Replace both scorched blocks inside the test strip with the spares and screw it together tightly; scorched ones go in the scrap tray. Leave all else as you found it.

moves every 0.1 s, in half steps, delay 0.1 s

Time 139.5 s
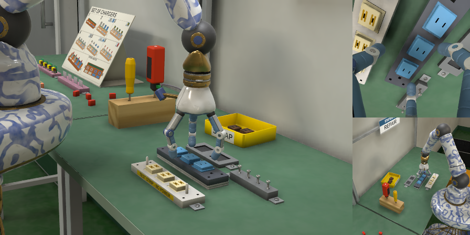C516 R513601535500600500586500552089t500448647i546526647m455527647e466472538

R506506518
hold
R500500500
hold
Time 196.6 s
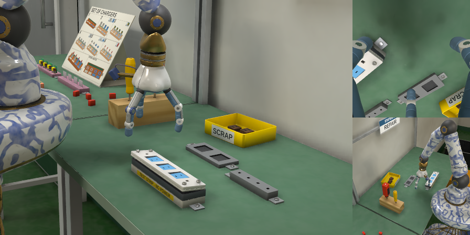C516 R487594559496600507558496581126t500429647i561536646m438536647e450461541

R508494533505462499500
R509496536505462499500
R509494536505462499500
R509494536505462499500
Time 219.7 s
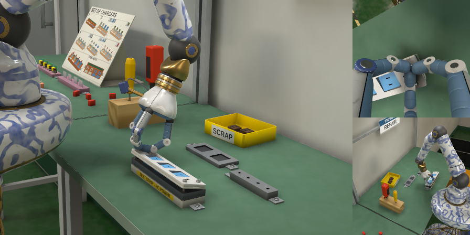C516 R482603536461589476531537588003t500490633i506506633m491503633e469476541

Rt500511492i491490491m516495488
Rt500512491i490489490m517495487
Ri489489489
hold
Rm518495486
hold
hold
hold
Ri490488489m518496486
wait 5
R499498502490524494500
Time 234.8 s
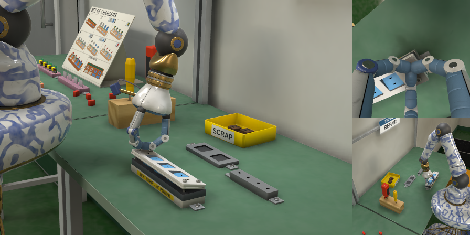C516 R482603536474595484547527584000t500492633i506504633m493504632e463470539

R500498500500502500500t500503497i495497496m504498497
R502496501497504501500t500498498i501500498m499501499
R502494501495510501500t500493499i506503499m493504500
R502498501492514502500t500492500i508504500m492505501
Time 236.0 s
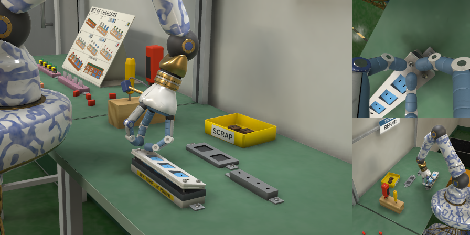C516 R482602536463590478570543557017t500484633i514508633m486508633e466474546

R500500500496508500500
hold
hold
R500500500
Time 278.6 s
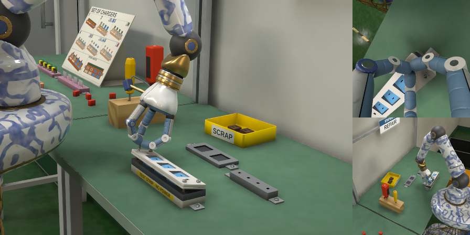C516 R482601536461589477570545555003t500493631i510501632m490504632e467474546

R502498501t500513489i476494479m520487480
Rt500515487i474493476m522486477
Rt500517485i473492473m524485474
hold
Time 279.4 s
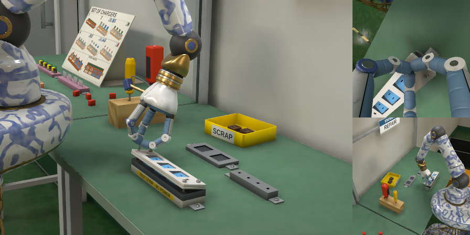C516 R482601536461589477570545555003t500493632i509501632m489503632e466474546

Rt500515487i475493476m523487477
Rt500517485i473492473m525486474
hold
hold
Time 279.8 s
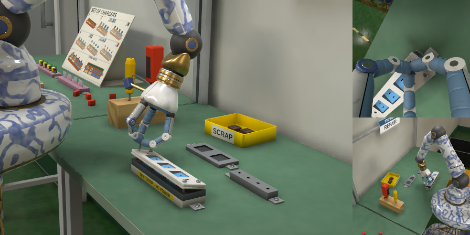C516 R482600537461589477570545555003t500493632i509502632m489502632e466474546

Rt500514488i476493478m522488479
R502498501t500512490i479495482m519490483
R503496499t500510492i481496485m517491485
R503496499t500509493i483497487m516492487
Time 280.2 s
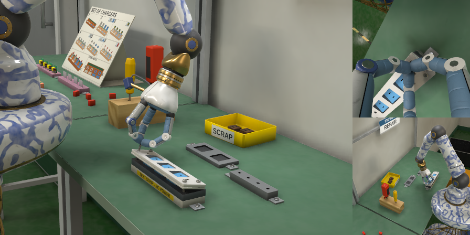C516 R482600537461589477570545555003t500493632i509502632m489502632e466474546

R503494502t500507494i485495488m515495488
R503492502i487494489m515496489
R503492502t500507495i490491491m515500492
R503492502t500506497i493491494m514501493
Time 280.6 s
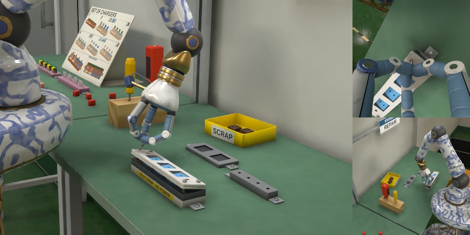C516 R483599537461589477570545555000t500494630i502507630m490497630e466473546

R503492502
R503492502
R503492502
R503492502
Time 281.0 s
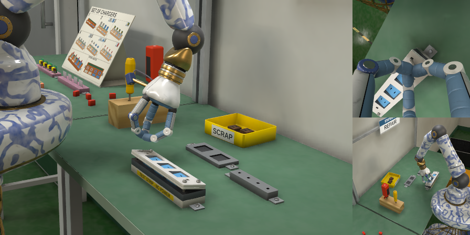C516 R483597537461589477570545555000t500494631i502506631m491500631e465473546

hold
Rt500502499i498494498m508502497
Rt500499500i502496500m504504499
Rt500499500m504504499
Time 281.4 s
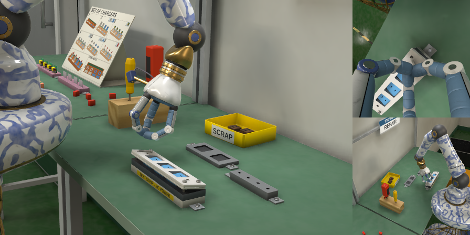C516 R484596537461589477570545555000t500494631i503506631m491500632e464472546

R501498498
R502498492504494498500
R504498486509488494500
R504498482513484494500
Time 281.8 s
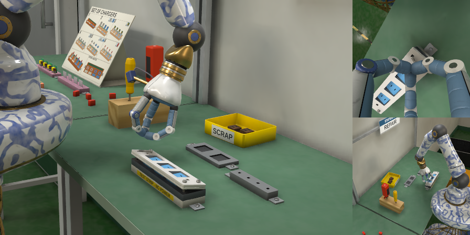C516 R484596536463590477569543558000t500492632i505504632m492503632e464472545

R505500480514482492500
R508500479515482491500
R506500478515480491500
R506502478514480492500
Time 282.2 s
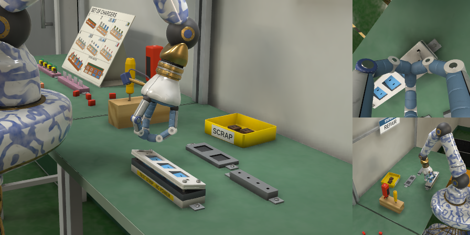C516 R486596532471594482563532571000t500492632i505504632m492503632e461469540

R507502476512480491500m504501499
R509502477513480489500
R506500478513478489500i498498498
R506500478512478488500
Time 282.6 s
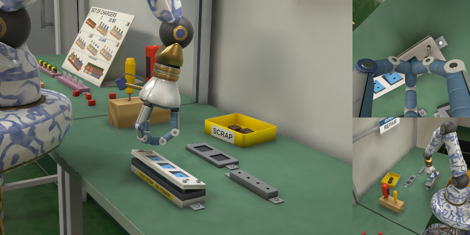C516 R488597527480597488553521582000t500492632i506505632m492504632e458467534

R506502478512480488500
R506502478512480488500
R507502476509478489500
R506502478509478489500
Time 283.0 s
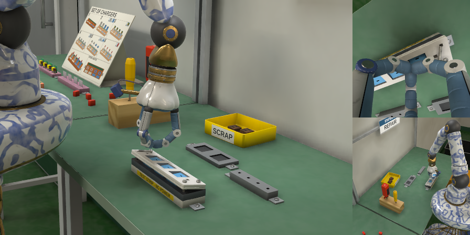C516 R489597523489599494540510591000t500492632i506505632m492504632e455465528

R508502479510480487500
R505502480509482489500
R503502483505484491500
R503512490504490493500
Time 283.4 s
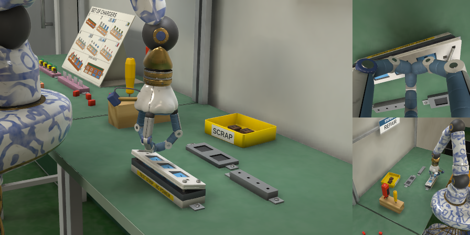C516 R491598518498600499527502596000t500492632i506505632m492504632e453464521

R502520497
R499516497
R500504500500500500500
R499500502
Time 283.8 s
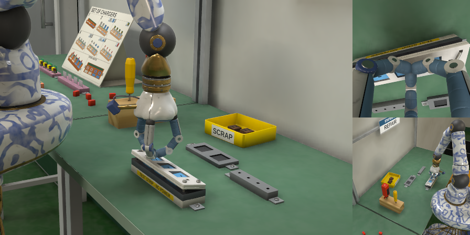C516 R491601517500600500524500597000t500492632i506505632m492504632e454466518

hold
hold
R498506499
R498514499500498500500
R499516497
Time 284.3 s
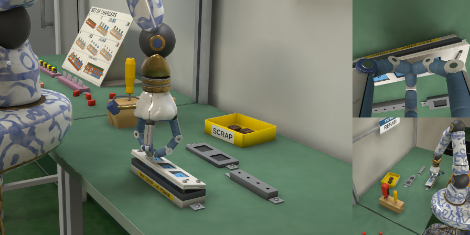C516 R491601517500600500524500597000t500492632i506505632m492504632e454466518

R499512497
R498508499
R499506502
R500504500t500503499i496497497m505499497
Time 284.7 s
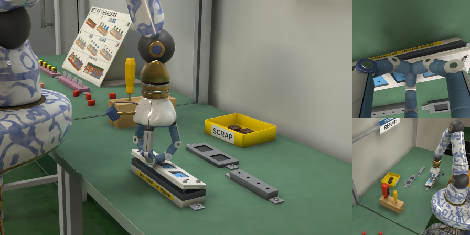C516 R491604517500600500523500597000t500492632i506505632m492504632e457468518

R500504500t500506497i493495494m508497494
Rt500508495i490493491m512495491
hold
Ri491493492m511495492
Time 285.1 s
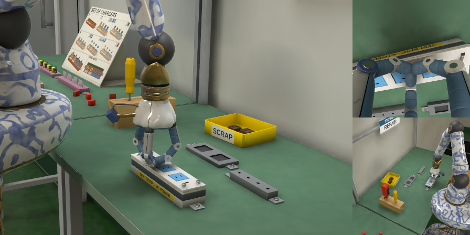C516 R491605517500600500523500597000t500494631i505505632m493504632e457468518

hold
R499498502
R497486510t500501497i496496495m505498495
R496476521t500492500i506502499m496503499
R493478535t500486502i512506501m489507501
R492486547t500487503i512506502m489507502
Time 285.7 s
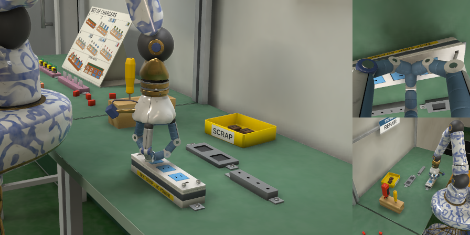C516 R490602519500600500523500597000t500492630i506504631m493504631e455466520

R491492553t500492501
R489492552t500497500
R490492548m499500500
R491494541t500501500m501500500
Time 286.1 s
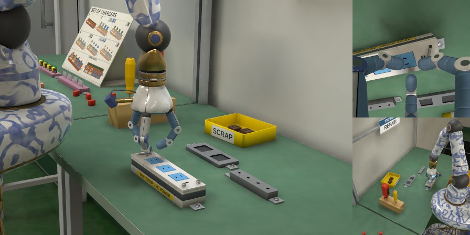C516 R488600530500600500523500597025t500479632i517510633m482510633e454464526

R496496526
hold
hold
hold
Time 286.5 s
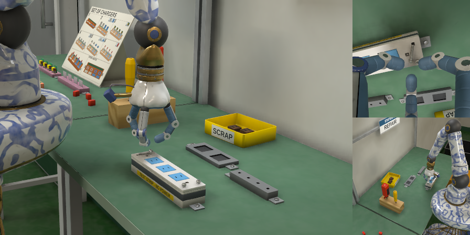C516 R487599536500600500523500597024t500480632i518510633m483510633e453463530

R500504500500496500500t500502500i498499500m501499500
R501506498500492500500t500502499i497498498m503498498
R503508499500490500500t500501500i498499500m501499500
R503508499500490500500t500502499i497498498m504498498
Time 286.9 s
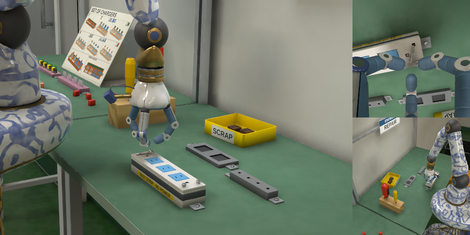C516 R487600535500600500520500598022t500482632i516510632m484510633e454463529

R502508501500490500500t500500501i500500501m500500501
R500508500500490500500
R500508500500490500500
R500508500500492500500
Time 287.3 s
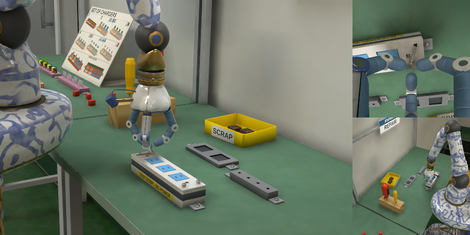C516 R488602535500600500513500599019t500482633i515509632m485509632e455465529

R500508500500494500500
R500510500500496500500
R501512498
R501512498500498500500
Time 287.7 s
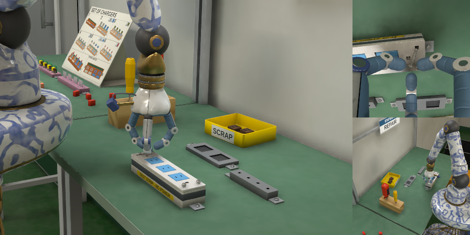C516 R488604535500600500508500600020t500482633i515509633m485509633e457466529

R500510500
R500510500
hold
hold
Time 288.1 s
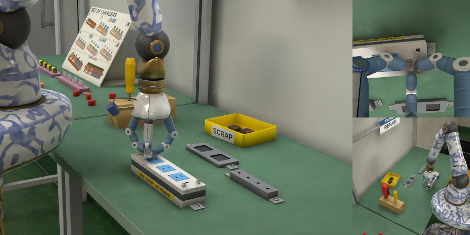C516 R488606535500600500507500600020t500482633i515509633m485509633e459468529

hold
Rt500503500i498498500m502498500
Rt500505500i496497500m504497500
Rt500505500m504497500
Rt500505500i495498500m505498500
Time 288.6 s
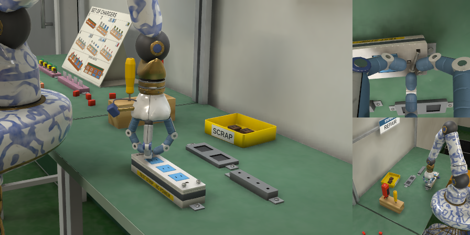C516 R488606535500600500507500600015t500484633i514508633m486508633e460468529

Rt500505500i495498500m505498500
Rt500505500i495498500m505498500
Rt500505500i495497500m505497500
Rt500501499i498499498m502498498
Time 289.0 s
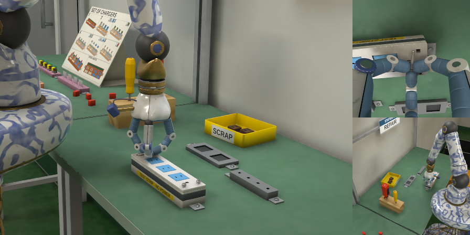C516 R488606535500600500507500600004t500490633i509505633m491505633e460468529

Rt500502497i495497495m504497495
Rt500504495i493496493m507495493
Rm507496494
R500494500i494497496
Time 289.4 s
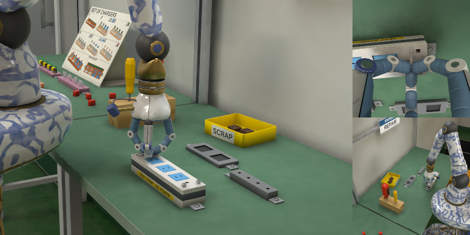C516 R488606535500600500507500600003t500491632i508504632m492505632e460468529

R500488500t500504498
R499486502
R500486500
R500484500
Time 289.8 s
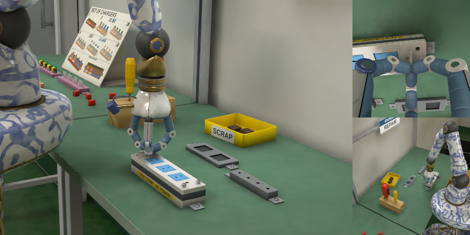C516 R488605535500600500507500600002t500491632i508504632m492505632e458467529

R500484500
R500486500
R500486500
hold
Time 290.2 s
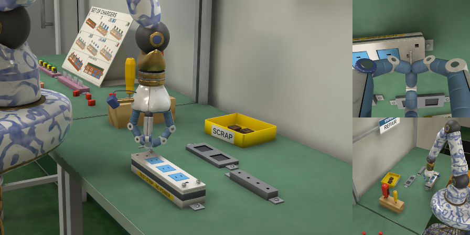C516 R488601535500600500507500600002t500491632i508504632m492505632e455465528

hold
hold
R508492498496508500500
R514486497491518499500
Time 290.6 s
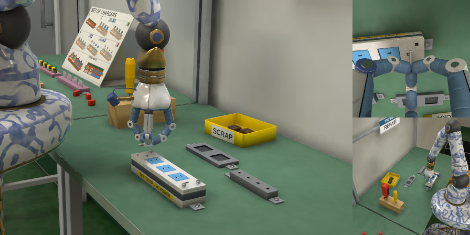C516 R488600535500600500507500600002t500491632i508504632m492505632e454464528

R522490495488526500500
R527496493487532499500
R530500493485534498500
R530500493483536497500
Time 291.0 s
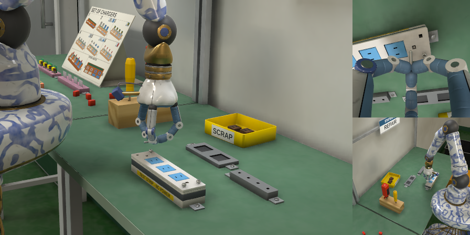C516 R492599534499600493525507597002t500491632i508504632m492505632e455464534

R530502493483536497500
R531502491484536495500
R531500491484536492500
R530500493484534492500
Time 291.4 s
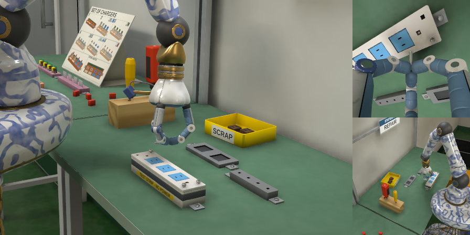C516 R499599532498598482550516585002t500491632i508504632m492505632e458467543

R530502493482534491500
R530502493482534491500
R530500493483534490500
R530500493484534488500
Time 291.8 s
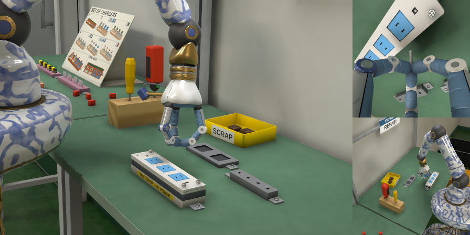C516 R505599530498596471570522567002t500491632i508504632m492505632e462471551

R531500491484534488500i494498496
R531502491482532487500
R530502493483532485500
R530502493483532485500
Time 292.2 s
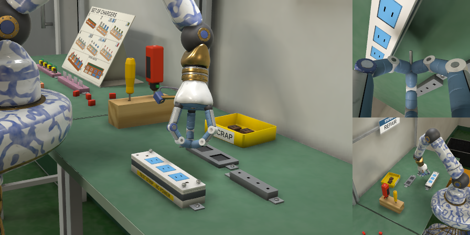C516 R512599528497592460587522545002t500491632i508505632m492505632e465476560

R530502493483532485500
R530502493483532482500
R530500493484530481500
R531500491484530481500
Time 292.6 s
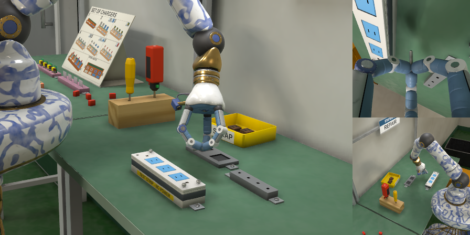C516 R518599526497587450597515520002t500491632i508505632m492505632e468483568

R531502491482530480500
R531502491482530480500
R529502492482528480500
R531502491483528478500
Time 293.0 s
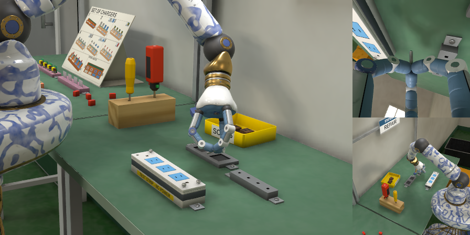C516 R525599524496581441600502497002t500491632i508505632m492505632e470492575

R531502491483528478500
R530502493484526476500
R529500492482524475500
R529500492482524475500
